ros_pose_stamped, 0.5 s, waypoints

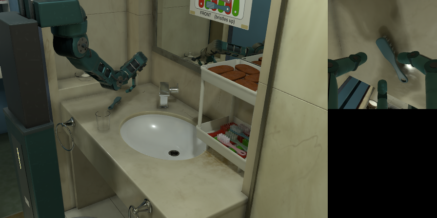R 517 353 101, -26 32 -91, -39 -90 -21, 60, tips 0 -38 153, 33 19 152, -33 19 152. Base. Camera -467 -1214 855, 58 69 -43, 78 -63 3
pose: {position: {x: 0.5172, y: 0.3530, z: 0.1010}, orientation: {x: -0.961, y: 0.179, z: 0.159, w: 0.137}}
gripper: {position: 0.0600}
thumb: {thumb_x: 0.0000, thumb_y: -0.0385, thumb_z: 0.1525}
index: {index_x: 0.0330, index_y: 0.0191, index_z: 0.1521}
middle: {middle_x: -0.0332, middle_y: 0.0192, middle_z: 0.1524}
base: {forward: 0.0000, left: 0.0000, turn_left: 0.000}

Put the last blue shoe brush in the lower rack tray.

pose: {position: {x: 0.4983, y: 0.3752, z: 0.0587}, orientation: {x: -0.961, y: 0.181, z: 0.160, w: 0.136}}
gripper: {position: 0.0601}
index: {index_x: 0.0331, index_y: 0.0192, index_z: 0.1521}
middle: {middle_x: -0.0332, middle_y: 0.0193, middle_z: 0.1523}
base: {forward: 0.0000, left: 0.0000, turn_left: 0.001}
